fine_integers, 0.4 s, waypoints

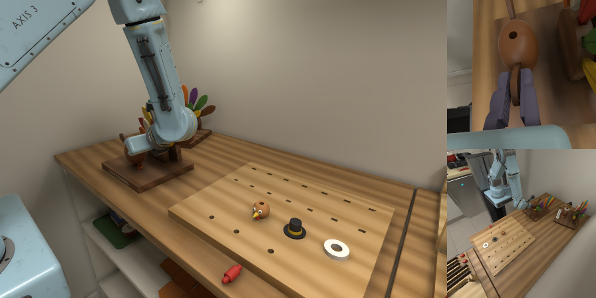R 481 134 101, -1 85 -53, 100 -1 -3, 12. Base. Camera 145 -482 363, 69 62 -38, 66 -75 -1
48113,13386,10118,-16202,-15886,-8678,1240,0,0,0

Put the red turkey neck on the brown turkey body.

48283,12796,10462,-16211,-15891,-8672,1650,-1,-11,0
